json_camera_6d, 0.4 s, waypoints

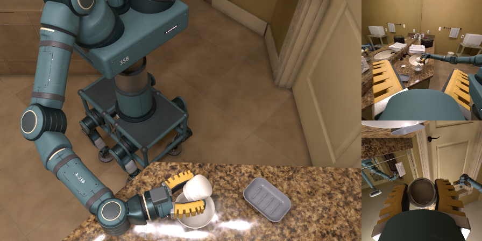R 35 169 780, 95 -26 16, -31 -79 53, 49. L 300 -364 769, -55 72 -42, -83 -40 39, 87. Camera 890, 2 -57 -82
{"right": {"position": [0.035, 0.169, 0.780], "rotation": [0.012, 0.555, 0.832, -0.309, -0.789, 0.531], "gripper": 0.049}, "left": {"position": [0.300, -0.364, 0.769], "rotation": [-0.112, -0.564, -0.818, -0.827, -0.403, 0.392], "gripper": 0.087}}

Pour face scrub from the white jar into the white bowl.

{"right": {"position": [0.038, 0.099, 0.682], "rotation": [0.000, 0.566, 0.824, -0.310, -0.784, 0.538], "gripper": 0.040}, "left": {"position": [0.301, -0.366, 0.770], "rotation": [-0.112, -0.566, -0.817, -0.827, -0.403, 0.392], "gripper": 0.087}}
